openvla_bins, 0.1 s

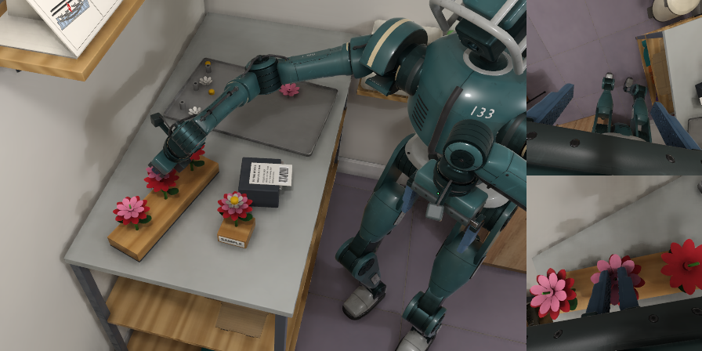R -265 -22 1369, -48 31 82, 52 -65 55, 12. L 309 89 969, 0 65 76, -69 -55 47, 110. Base. Camera 1197, 0 -65 -76

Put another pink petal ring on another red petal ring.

128 129 130 128 128 128 0 128 128 128 128 128 128 255 128 128 128
